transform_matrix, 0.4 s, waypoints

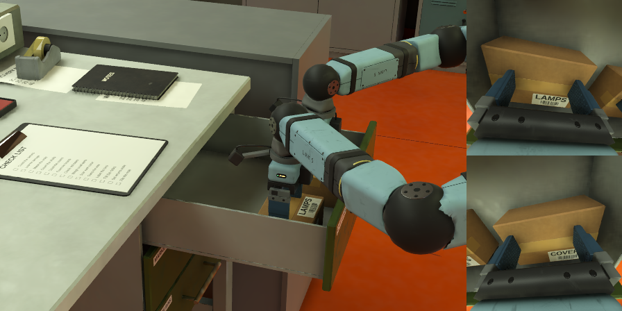R 673 -54 81, 0 0 -100, 0 -100 0, 94. L 683 164 81, 1 0 -100, 0 -100 0, 94. Camera 381 1433 855, 27 -85 -46, -95 -31 1
right matrix: 1.000 -0.004 0.004 0.673 -0.004 -1.000 0.000 -0.054 0.004 0.000 -1.000 0.081; gripper: 0.094
left matrix: 1.000 0.005 0.007 0.683 0.005 -1.000 0.000 0.164 0.007 0.000 -1.000 0.081; gripper: 0.094

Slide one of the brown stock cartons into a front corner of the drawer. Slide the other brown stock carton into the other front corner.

right matrix: 1.000 -0.004 0.003 0.653 -0.004 -1.000 0.000 -0.058 0.003 0.000 -1.000 0.068
left matrix: 1.000 0.004 0.005 0.655 0.004 -1.000 0.001 0.168 0.005 -0.001 -1.000 0.068
